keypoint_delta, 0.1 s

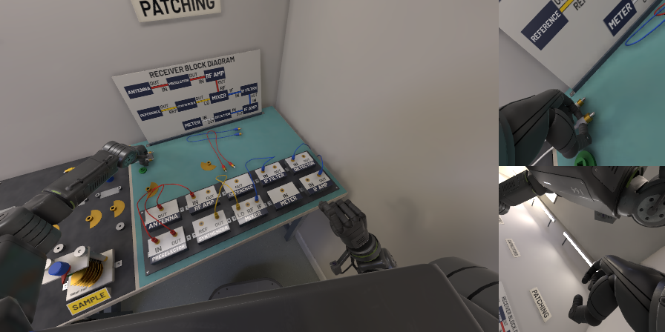R 154 364 175, -54 -8 84, -31 -91 -29, 12, tips 14 22 90, 14 57 91, 5 36 63, -8 34 55, -18 33 50. L -428 600 473, -2 100 6, 29 6 -96, 0, tips 15 -31 89, 15 -48 91, 5 -37 56, -8 -33 50, -18 -33 46. Base. Head -8 53. Camera 1450, 0 80 60, 100 0 0

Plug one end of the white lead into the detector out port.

R500500500t500499500i500500500m500500500r500500499l500500499 L500497500502500495500500504t503481488i505520484m500500498r500500498l500499498
